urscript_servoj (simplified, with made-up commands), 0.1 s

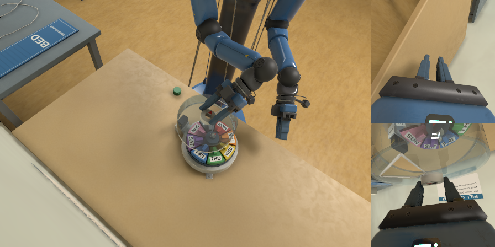R joints -48 28 84 -54 -104 73, 550 42 1012, 57 -54 -62, 68 73 0, 51. L joints 16 -23 120 0 -44 -89, 455 325 890, 76 23 -60, 57 19 80, 21. Torso joints 707. Base. Camera 1006 78 1677, -51 -12 -85, -34 94 7
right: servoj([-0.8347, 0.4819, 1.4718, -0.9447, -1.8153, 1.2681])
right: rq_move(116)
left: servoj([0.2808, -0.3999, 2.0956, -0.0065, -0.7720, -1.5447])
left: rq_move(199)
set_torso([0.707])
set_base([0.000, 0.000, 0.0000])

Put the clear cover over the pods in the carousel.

right: servoj([-0.8583, 0.5798, 1.2646, -0.9268, -1.8212, 1.4202])
right: rq_move(143)
left: servoj([0.2786, -0.4014, 2.0974, -0.0081, -0.7717, -1.5429])
set_base([0.000, 0.000, -0.0002])
